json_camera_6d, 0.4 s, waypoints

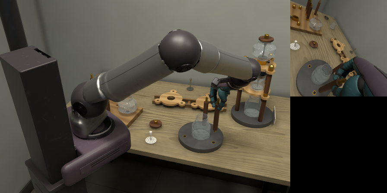R 282 35 1150, 2 84 54, -38 -49 79, 12, tips 15 32 124, 24 58 125, 6 60 125, -10 44 56, -22 42 51. Base. Camera 848, -3 -85 -52
{"arm": {"position": [0.282, 0.035, 1.150], "rotation": [-0.926, 0.219, -0.307, -0.376, -0.489, 0.787], "gripper": 0.012, "thumb": [0.015, 0.032, 0.124], "index": [0.024, 0.058, 0.125], "middle": [0.006, 0.060, 0.125], "ring": [-0.010, 0.044, 0.056], "little": [-0.022, 0.042, 0.051]}, "base": [0.000, 0.000, 0.000]}

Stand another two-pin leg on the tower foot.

{"arm": {"position": [0.284, 0.072, 1.172], "rotation": [-0.926, 0.222, -0.305, -0.376, -0.486, 0.789], "gripper": 0.000, "thumb": [0.016, 0.048, 0.119], "index": [0.023, 0.051, 0.123], "middle": [0.006, 0.052, 0.121], "ring": [-0.010, 0.043, 0.056], "little": [-0.022, 0.042, 0.051]}, "base": [0.000, 0.001, 0.000]}
